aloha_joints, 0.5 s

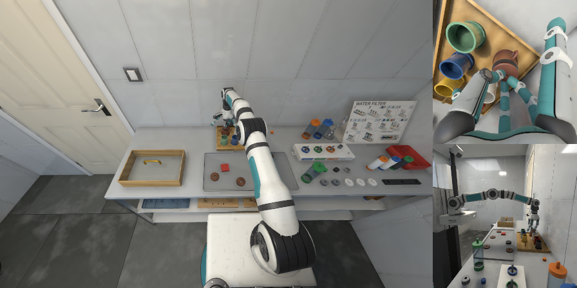R joints -8 70 37 0 73 28, 798 106 97, 0 0 -100, 94 -34 0, 8, tips 0 -11 147, 100 -32 140, 7 10 146, -8 10 148, -98 -32 141. Torso joints 699. Base. Camera 21 187 820, 64 -1 -77, -1 -100 0
[-0.141, 1.223, 0.640, -0.001, 1.280, 0.488, 0.05, 0.000, -0.011, 0.147, 0.100, -0.032, 0.140, 0.007, 0.010, 0.146, -0.008, 0.010, 0.148, -0.098, -0.032, 0.141, 0.699, 0.000, 0.000, 0.000]

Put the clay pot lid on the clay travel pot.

[-0.141, 1.253, 0.624, -0.001, 1.266, 0.488, 0.00, -0.001, 0.005, 0.137, 0.100, -0.032, 0.141, -0.001, 0.000, 0.138, 0.002, -0.006, 0.136, -0.101, -0.033, 0.140, 0.699, 0.000, 0.000, 0.000]
